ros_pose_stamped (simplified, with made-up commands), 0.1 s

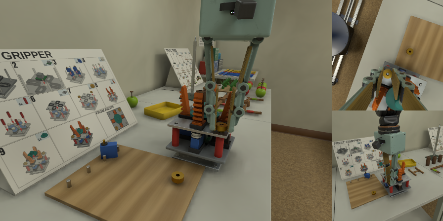R 648 -281 132, 0 0 -100, 98 -21 0, 24. Base. Camera 758 120 278, 3 -95 -31, -100 -3 2
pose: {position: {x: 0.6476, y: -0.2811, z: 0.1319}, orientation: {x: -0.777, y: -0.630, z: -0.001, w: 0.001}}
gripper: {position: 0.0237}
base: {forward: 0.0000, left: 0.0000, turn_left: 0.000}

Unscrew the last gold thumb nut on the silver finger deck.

pose: {position: {x: 0.6468, y: -0.2818, z: 0.1319}, orientation: {x: -0.645, y: -0.764, z: -0.001, w: 0.001}}
gripper: {position: 0.0000}
